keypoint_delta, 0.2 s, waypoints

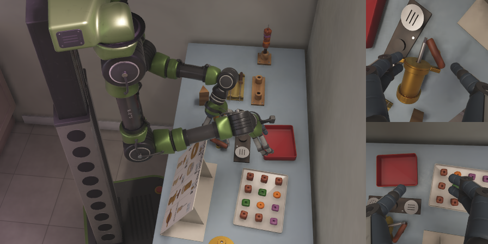R 258 1465 1133, 50 87 1, 1 0 -100, 74, tips 0 -46 145, 12 45 147, -12 45 146. L 100 1553 1272, 19 97 -12, -92 14 -37, 83, tips 0 51 145, 12 -49 146, -12 -50 147. Base. Camera 2409, -3 76 64, 100 3 0

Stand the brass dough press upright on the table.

R500500500500500505500500496t500500500i500500500 L496499495501511554510489543t500501500i500500500m500500500
